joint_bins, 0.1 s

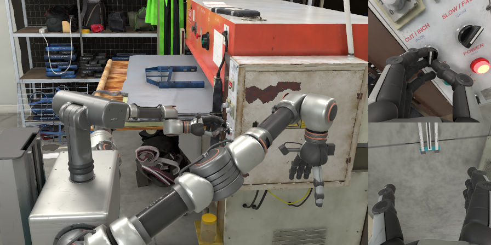R joints 118 -15 -102 25 119 -106 -48, 679 5 1055, 0 0 -100, 0 100 0, 126, tips 0 -75 145, 23 74 147, 0 74 147, -23 74 147. L joints 51 101 -64 76 -147 -26 -61, 567 762 949, 100 0 0, 0 -81 -59, 3, tips 0 11 144, 23 -10 147, 0 -9 146, -23 7 140. Torso joints 506. Base. Camera 228 -945 1620, 9 93 -35, 100 -9 1

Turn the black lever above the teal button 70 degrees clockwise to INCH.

128 128 128 128 128 128 128 255 128 128 128 128 128 128 128 128 128 128 128 128 128 128 127 128 129 128 128 7 128 131 129 128 125 129 128 125 129 128 127 128 128 128 128 128
